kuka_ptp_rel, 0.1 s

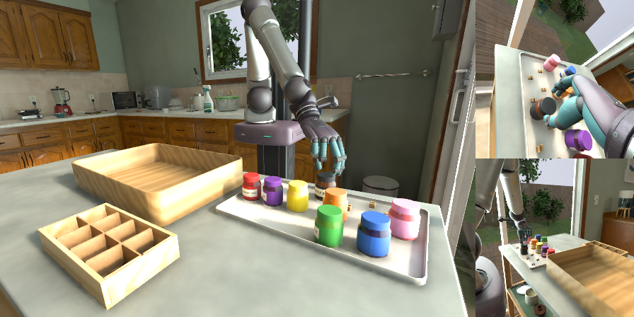R joints -28 30 23 114 50 -7 -61, 392 388 91, 6 7 -100, 61 78 9, 53, tips 15 13 124, 23 81 125, 6 81 125, -10 40 66, -21 39 60. Torso joints 661. Base. Camera 1013 546 298, -78 -56 -27, -57 82 -5

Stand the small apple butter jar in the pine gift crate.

PTP_REL {A1 1.58, A2 1.41, A3 1.97, A4 -0.01, A5 -0.48, A6 -1.45, A7 -0.56}
GRIP(45.0)
SET_thumb({thumb_x 0.5, thumb_y 4.9, thumb_z -1.0})
SET_index({index_x 0.0, index_y -0.9, index_z -0.5})
SET_middle({middle_x 0.0, middle_y -1.5, middle_z -1.0})
SET_ring({ring_x 0.0, ring_y 0.5, ring_z -1.0})
